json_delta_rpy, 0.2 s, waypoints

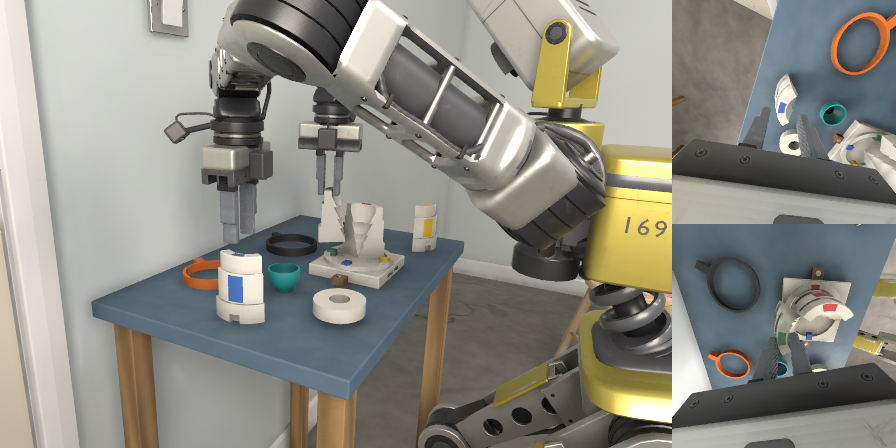R 420 -62 153, 0 0 -100, -97 -26 0, 18. L 434 205 137, 0 0 -100, 13 -99 0, 38. Base. Camera 45 754 333, 39 -88 -27, -91 -41 4

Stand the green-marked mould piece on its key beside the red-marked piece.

{"right": {"position": {"x": -22.1, "y": 5.0, "z": -1.0}, "rotation": {"roll": 0.1, "pitch": 0.2, "yaw": 2.7}, "grip": 0.00}, "left": {"position": {"x": -0.1, "y": 0.0, "z": -0.1}}, "base": {"forward": -0.2, "left": 0.0, "turn_left": 0.0}}
